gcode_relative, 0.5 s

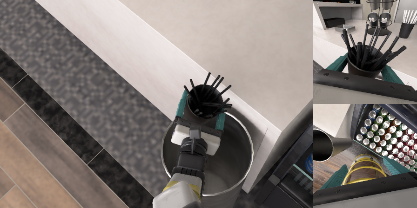R 504 -96 261, 0 0 -100, 0 -100 0, 110. L 687 290 99, 91 -19 -36, -28 -93 -22, 90. Camera 238 327 1175, 38 7 -92, -1 -100 -8

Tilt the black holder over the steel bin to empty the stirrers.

T1 G91 G1 X0.1 Y0.4 Z0.0
T2 G91 G1 X-37.9 Y35.2 Z-16.6 A14.5 B-4.3 C-4.7 S80.5
